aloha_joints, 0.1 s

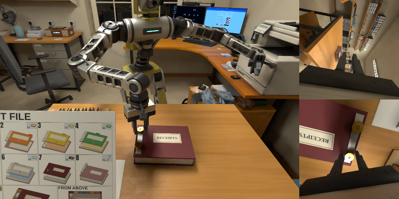R joints 67 44 -70 82 -106 91 37, 511 -266 867, 1 0 -100, -4 -100 0, 36. L joints 46 74 -60 63 -4 66 -18, 516 417 988, 58 -80 -11, 3 -11 99, 19. Torso joints 403. Base. Camera 954 -458 1327, -74 39 -55, 46 89 1
[0.803, 1.283, -1.045, 1.100, -0.075, 1.157, -0.308, 0.17, 1.175, 0.768, -1.227, 1.426, -1.858, 1.583, 0.649, 0.33, 0.403, 0.000, 0.000, 0.000]

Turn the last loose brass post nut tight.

[0.803, 1.283, -1.045, 1.100, -0.075, 1.157, -0.308, 0.17, 1.195, 0.771, -1.258, 1.423, -1.838, 1.569, 0.197, 0.33, 0.403, 0.000, 0.000, 0.000]
